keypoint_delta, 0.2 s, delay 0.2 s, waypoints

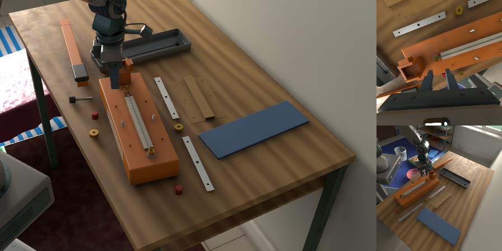R -159 791 1030, 2 100 0, 9 -1 -100, 31. Base. Camera 909, 3 68 74, 100 -4 0

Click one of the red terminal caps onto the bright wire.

R446542481490499499503499501 B500500500
